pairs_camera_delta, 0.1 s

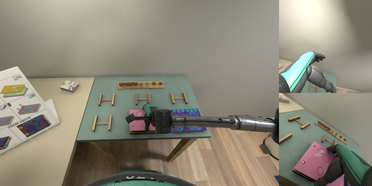R 31 131 582, -12 64 76, -4 -77 64, 96, tips 16 -16 121, 21 112 122, 4 108 124, -12 110 120, -27 100 105. L -59 -261 261, 82 14 55, 36 62 -70, 96, tips 15 12 123, 21 -106 124, 4 -106 125, -13 -107 122, -28 -104 102. Base. Head 0 48. Camera 564, 0 -64 -77

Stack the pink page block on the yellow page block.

R: position x=+1 y=+2 z=+3 rotation rx=-2.0 ry=+0.0 rz=+0.5 grip=-1 thumb thumb_x=-4 thumb_y=+11 thumb_z=+2 index index_x=-1 index_y=-14 index_z=+5 middle middle_x=+1 middle_y=-6 middle_z=+1 ring ring_x=+0 ring_y=-5 ring_z=+2 little little_x=+0 little_y=+2 little_z=-1 | L: position x=+0 y=+0 z=+0 | base forward=+0 left=+0 turn_left=+0.0 | head pan=-0.2 tilt=-0.1
